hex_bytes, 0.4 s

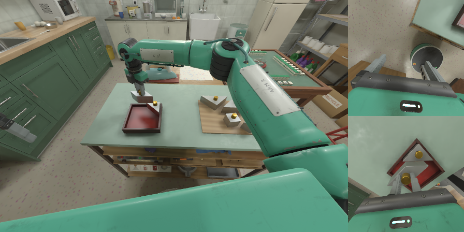R -178 391 505, -1 100 0, 80 1 -60, 25. L -486 306 165, 0 100 0, 99 0 15, 110. Base. Camera 554, 0 76 65, 100 0 0

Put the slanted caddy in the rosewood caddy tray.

77C72291B800800800FF9800800800800800800000800800800
